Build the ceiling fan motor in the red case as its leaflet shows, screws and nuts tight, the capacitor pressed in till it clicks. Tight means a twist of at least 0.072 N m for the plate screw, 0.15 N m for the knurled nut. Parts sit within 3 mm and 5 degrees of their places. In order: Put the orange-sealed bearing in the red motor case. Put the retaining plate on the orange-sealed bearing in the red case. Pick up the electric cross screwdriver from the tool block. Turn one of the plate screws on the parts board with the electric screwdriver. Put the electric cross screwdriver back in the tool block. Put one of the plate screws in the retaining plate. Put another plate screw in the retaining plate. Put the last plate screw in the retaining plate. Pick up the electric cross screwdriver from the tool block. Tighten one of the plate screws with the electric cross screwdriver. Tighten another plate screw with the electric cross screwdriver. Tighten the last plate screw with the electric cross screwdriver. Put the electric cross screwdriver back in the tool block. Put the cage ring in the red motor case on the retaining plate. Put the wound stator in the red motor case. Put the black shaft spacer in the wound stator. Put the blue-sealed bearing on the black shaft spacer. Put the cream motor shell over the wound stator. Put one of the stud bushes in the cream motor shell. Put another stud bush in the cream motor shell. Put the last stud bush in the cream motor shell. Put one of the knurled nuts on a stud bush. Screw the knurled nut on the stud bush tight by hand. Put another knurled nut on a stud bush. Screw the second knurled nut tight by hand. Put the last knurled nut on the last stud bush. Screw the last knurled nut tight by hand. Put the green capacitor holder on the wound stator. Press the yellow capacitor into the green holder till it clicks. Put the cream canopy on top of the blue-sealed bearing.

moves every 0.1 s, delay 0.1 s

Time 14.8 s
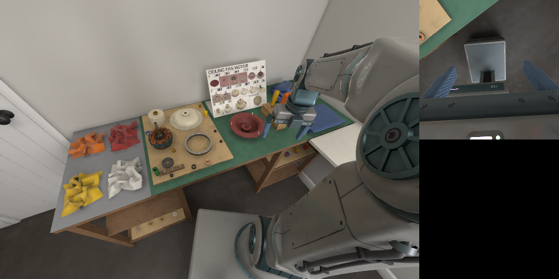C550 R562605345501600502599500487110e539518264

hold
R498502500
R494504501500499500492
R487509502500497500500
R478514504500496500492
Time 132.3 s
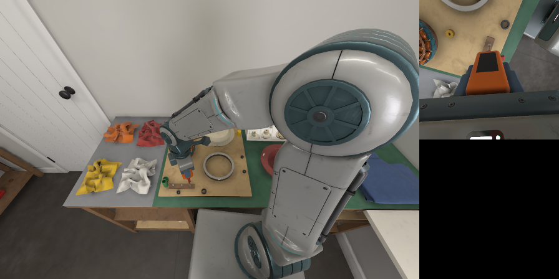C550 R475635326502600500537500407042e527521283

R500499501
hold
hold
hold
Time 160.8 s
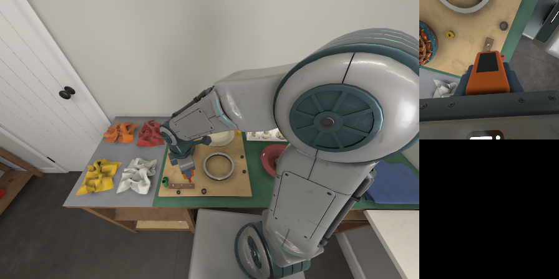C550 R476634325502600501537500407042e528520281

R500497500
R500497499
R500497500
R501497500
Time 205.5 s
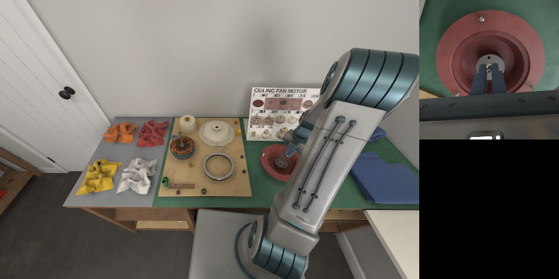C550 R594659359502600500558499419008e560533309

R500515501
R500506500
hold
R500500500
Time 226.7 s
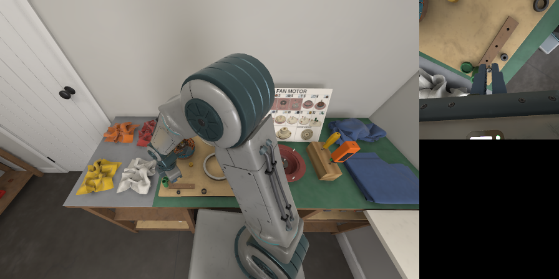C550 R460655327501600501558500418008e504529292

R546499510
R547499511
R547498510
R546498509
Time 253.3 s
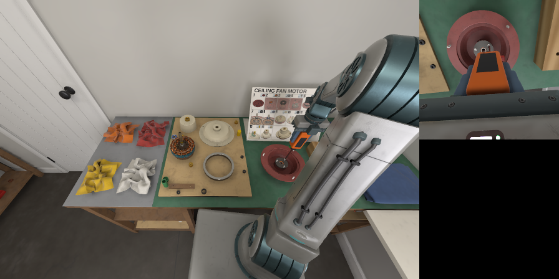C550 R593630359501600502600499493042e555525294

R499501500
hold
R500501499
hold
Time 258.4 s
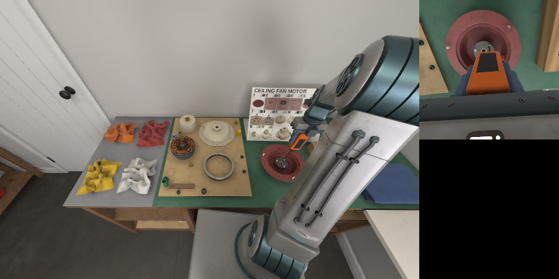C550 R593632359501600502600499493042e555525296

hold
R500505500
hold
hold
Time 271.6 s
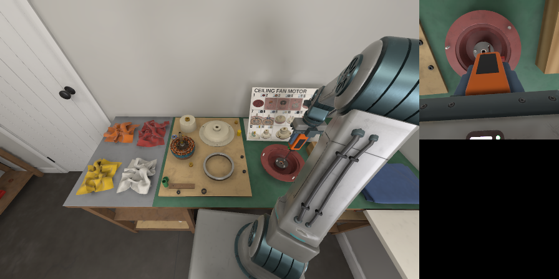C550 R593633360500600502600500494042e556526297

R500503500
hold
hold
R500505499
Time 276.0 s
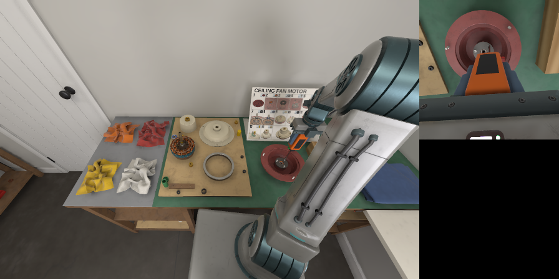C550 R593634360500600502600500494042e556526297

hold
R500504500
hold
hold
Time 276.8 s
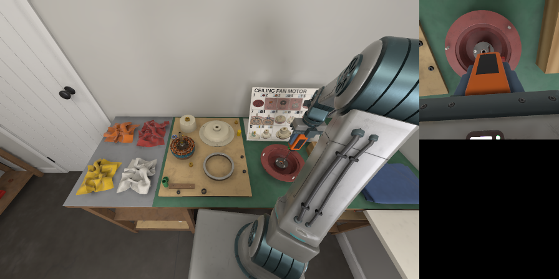C550 R593634360500600502600500493042e556526296

hold
hold
hold
R500503500
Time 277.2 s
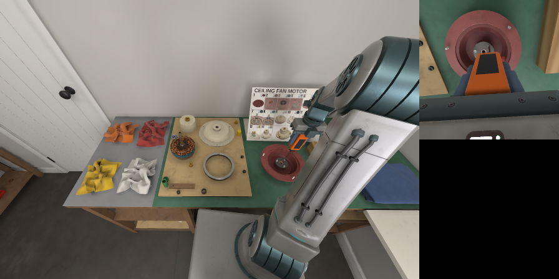C550 R593634360500600502600500493042e556526296

hold
hold
hold
hold
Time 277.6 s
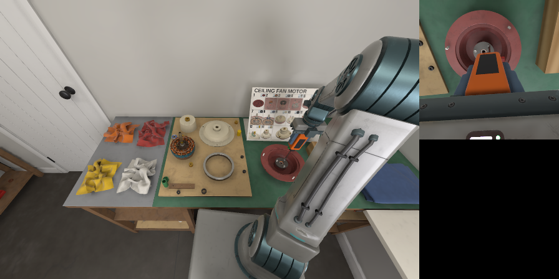C550 R593634360500600502600500493042e556526297

hold
hold
hold
hold
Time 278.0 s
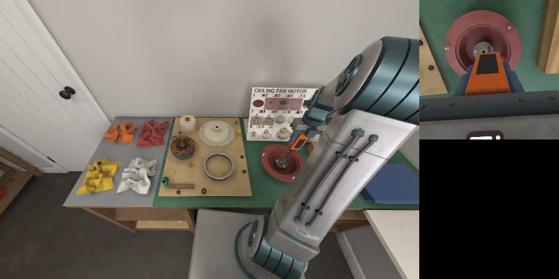C550 R593633360500600502600500493042e556526297

hold
hold
hold
hold
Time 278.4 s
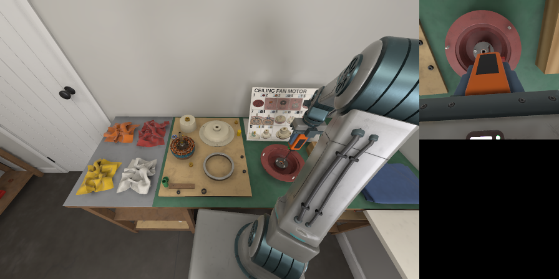C550 R593633360500600502600500494042e556526296

hold
hold
R500504500
hold
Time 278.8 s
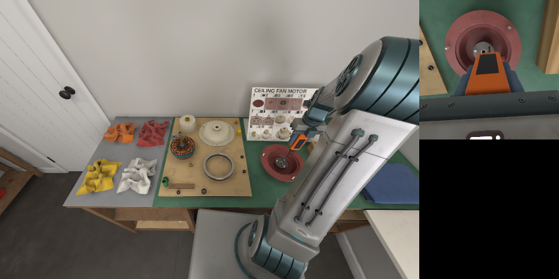C550 R593633360500600502600500494042e556526297

R500504499
hold
hold
hold
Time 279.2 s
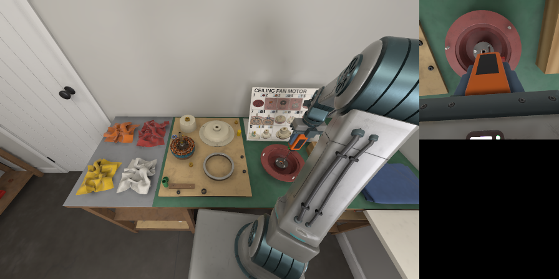C550 R593634360500600502600500494042e556526296

R501504500
hold
hold
hold
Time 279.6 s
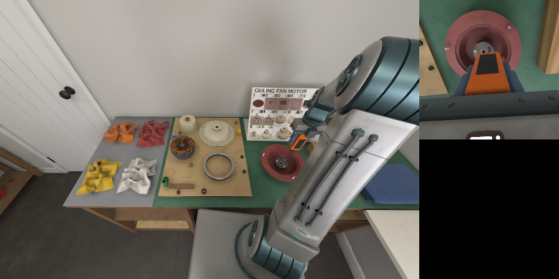C550 R593634360500600502600500494042e556526297

R500504499
hold
R500503500
hold
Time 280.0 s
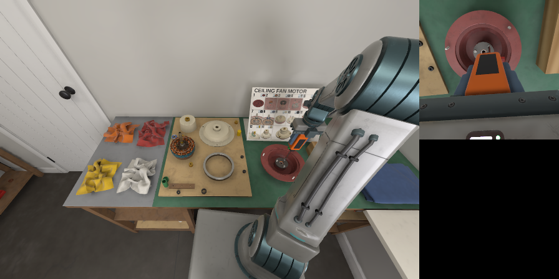C550 R593634360500600502600500493042e556526297

hold
hold
R500504499
hold
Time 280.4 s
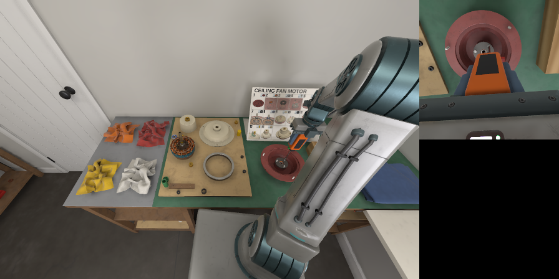C550 R593634360500600502600500493042e556526297

R500502500
hold
hold
hold
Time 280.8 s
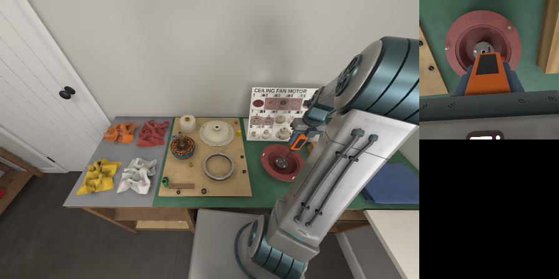C550 R593634360500600501600500493042e556526297

R500503499
hold
hold
R500504500
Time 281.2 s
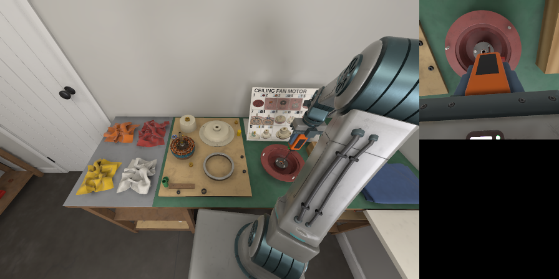C550 R593634360500600502600500493042e556526297

hold
hold
hold
hold
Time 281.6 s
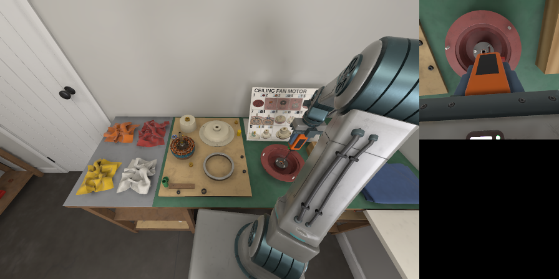C550 R593634360500600502600500494042e556526297

hold
hold
R500504499
hold
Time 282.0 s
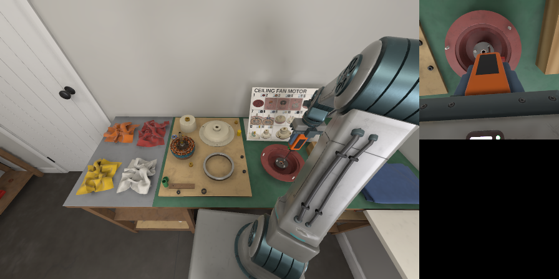C550 R593634360500600502600500494042e556526297

R500504500
hold
hold
hold
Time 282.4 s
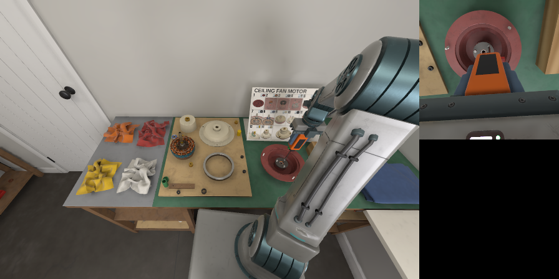C550 R593634360500600502600500494042e556526297

hold
hold
hold
hold
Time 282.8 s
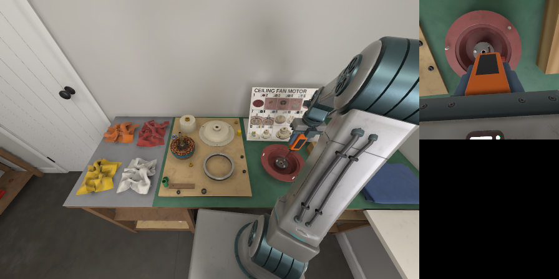C550 R593634360500600502600500494042e556526297

R501504499
hold
hold
R500503500
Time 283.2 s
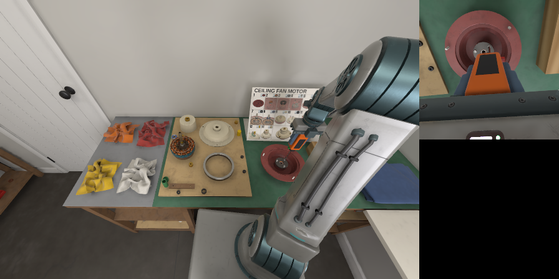C550 R593634360500600502600500493042e556526297

hold
hold
hold
hold
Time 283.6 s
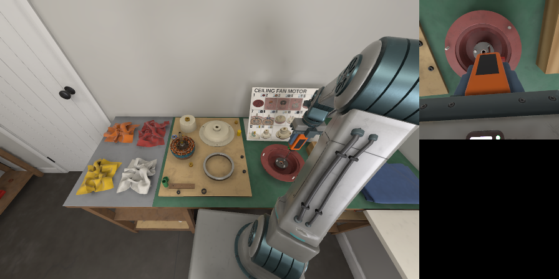C550 R593634360500600502600500493042e556526297

hold
R500502499
hold
R500502500
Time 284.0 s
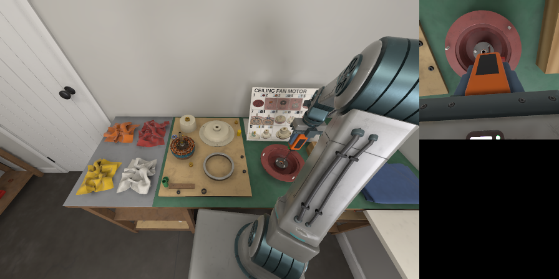C550 R593634360500600502600500493042e556526297

R500503500
hold
hold
hold
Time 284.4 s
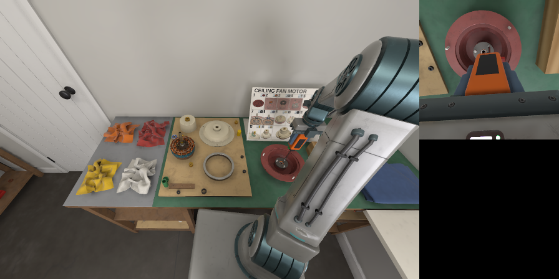C550 R593634360500600502600500493042e556526297

hold
hold
hold
hold
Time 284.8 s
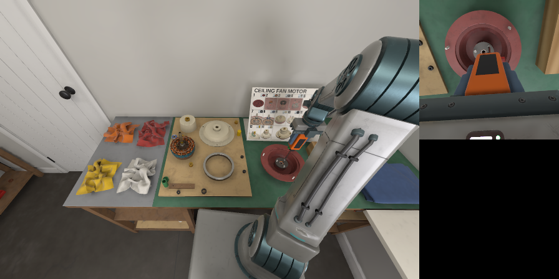C550 R593634360500600502600500494042e556526297

hold
hold
R500504499
hold
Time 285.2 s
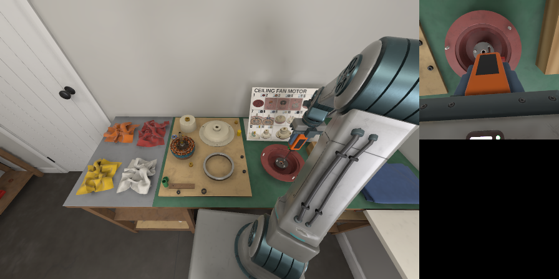C550 R593634360500600502600500494042e556526297

R500504500
hold
hold
hold
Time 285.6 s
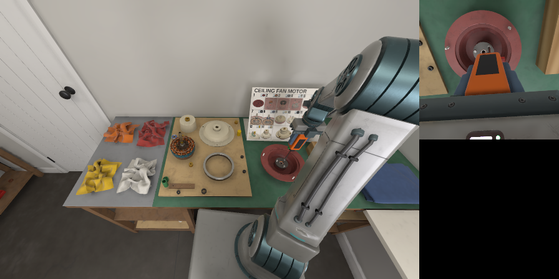C550 R593634360500600502600500494042e556526297

hold
hold
hold
hold
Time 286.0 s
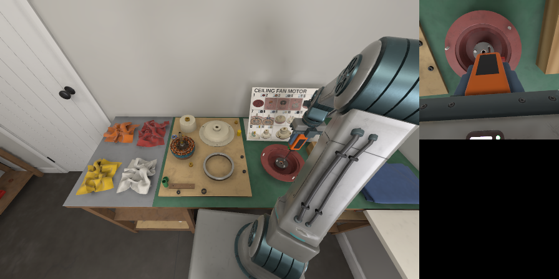C550 R593634360500600502600500494042e556526297

R501504499
hold
hold
R500503500
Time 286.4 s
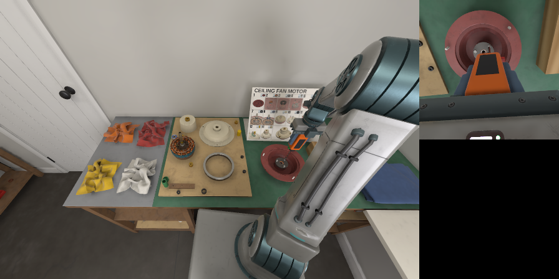C550 R594634360500600502600500494042e556526297

hold
hold
hold
hold
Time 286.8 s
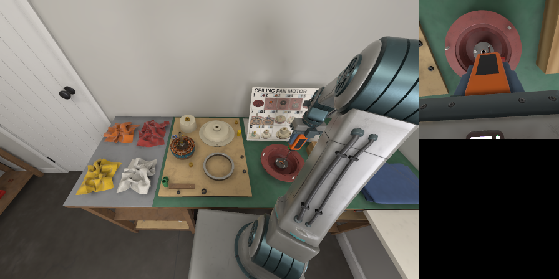C550 R593634360500600502600500493042e556526297

hold
hold
R500503499
R500502500
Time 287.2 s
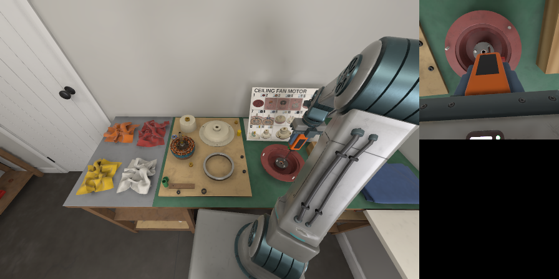C550 R593634360500600502600500493042e556526297

hold
R500503500
hold
hold
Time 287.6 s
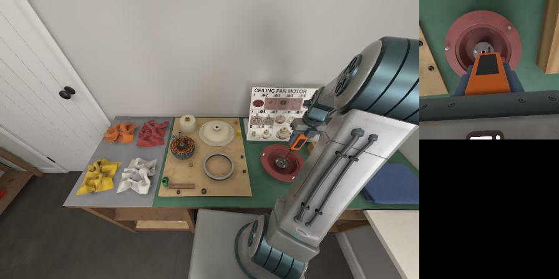C550 R593634360500600502600500493042e556526297

hold
hold
hold
hold
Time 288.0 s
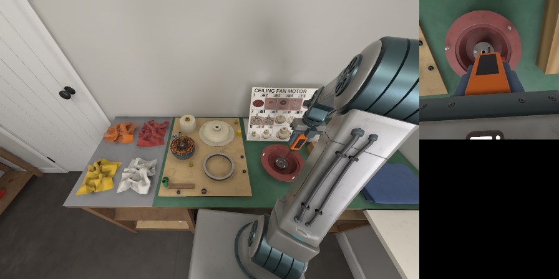C550 R593634360500600502600500493042e556526297

hold
hold
hold
hold
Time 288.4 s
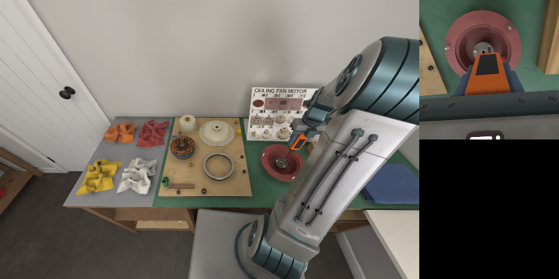C550 R593634360500600502600500494042e556526297

hold
hold
hold
R501504499
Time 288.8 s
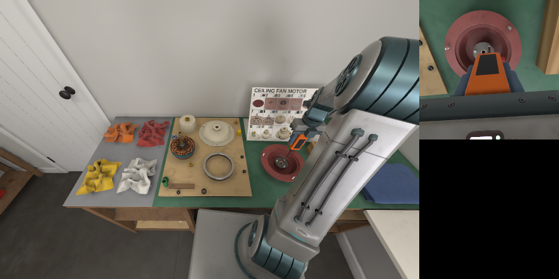C550 R593634360500600502600500494042e556526297

hold
R501503500
hold
R500503500
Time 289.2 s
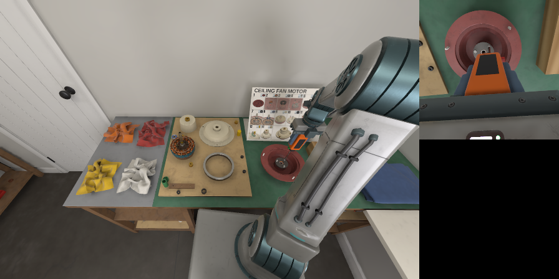C550 R593634360500600502600500494042e556526297

hold
hold
hold
hold
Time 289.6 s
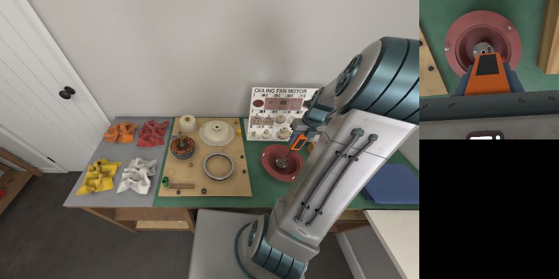C550 R593634360500600502600500494042e556526297

hold
hold
hold
R500504500
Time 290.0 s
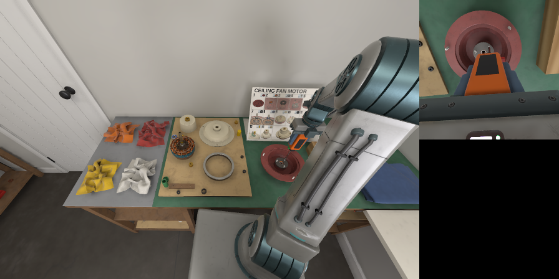C550 R593634360500600502600500493042e556526297

hold
R500504499
hold
R500502500
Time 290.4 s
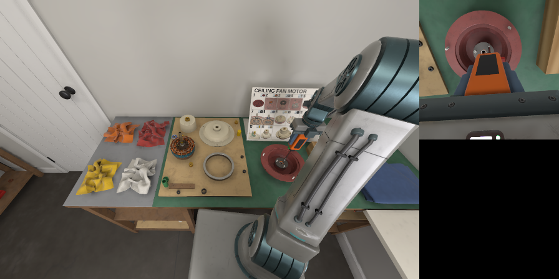C550 R593634360500600502600500493042e556526297

hold
R501503500
hold
hold
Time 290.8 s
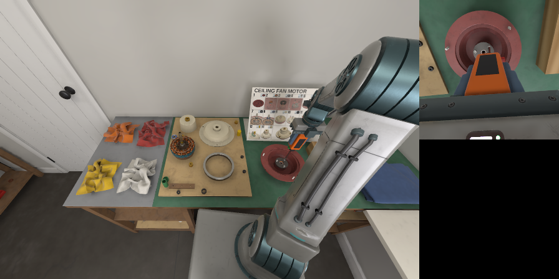C550 R593634360500600501600500493042e556526297

R500502500
R500503500
hold
R500504499
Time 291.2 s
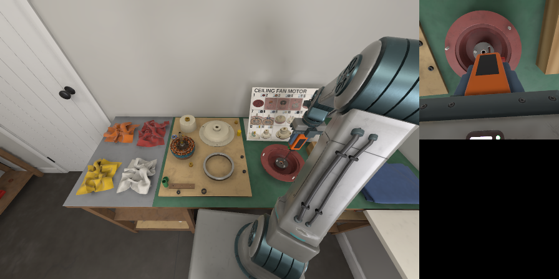C550 R593634360500600501600500493042e556526297

hold
hold
R500503500
hold
